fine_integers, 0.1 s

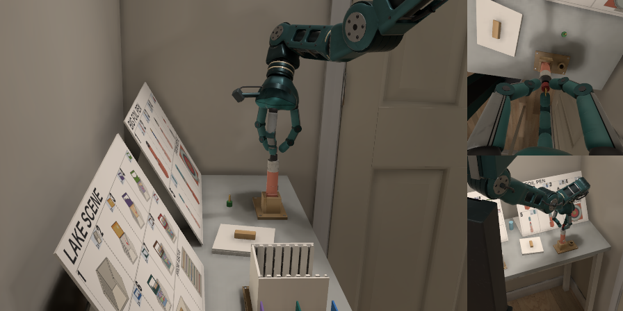R 542 -136 168, 0 0 -100, 34 -94 0, 18, tips 0 -18 152, 15 9 152, -15 9 152. Base. Camera -49 835 511, 56 -77 -31, -80 -60 3
54201,-13614,16757,30935,5391,20,1850,0,-1753,15222,1504,868,15215,-1537,887,15225,0,0,0

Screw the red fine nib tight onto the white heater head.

54298,-13659,16748,30958,5256,20,1215,0,-1353,15222,1104,668,15215,-1137,687,15225,-14,0,-5
